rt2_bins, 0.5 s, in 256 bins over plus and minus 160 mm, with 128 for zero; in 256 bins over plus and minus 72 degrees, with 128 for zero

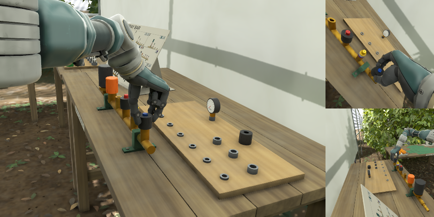R 438 -221 107, -1 0 -100, 97 23 -1, 27, tips 15 23 125, 24 66 125, 6 65 125, -10 43 56, -22 42 51. Base. Camera 143 -802 369, 48 81 -34, 87 -49 4

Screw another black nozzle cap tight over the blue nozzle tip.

0 128 126 127 127 127 32 223 128 128 128 128 128 128 128 128 128 128 128 128 128 128 128 128 128 128
